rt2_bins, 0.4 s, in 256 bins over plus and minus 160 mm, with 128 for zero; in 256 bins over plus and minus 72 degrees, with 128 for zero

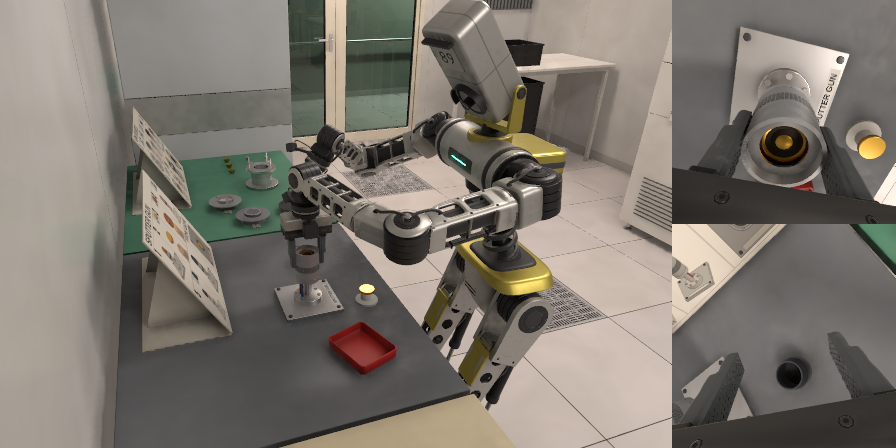R 480 -228 159, 55 8 -83, -27 -92 -27, 77. L 487 12 121, 0 0 -100, -100 -9 0, 57. Base. Camera 680 1051 740, -22 -87 -45, -97 24 0

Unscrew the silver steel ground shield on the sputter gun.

0 133 126 154 139 132 107 78 128 128 128 128 128 212 146 128 128 128
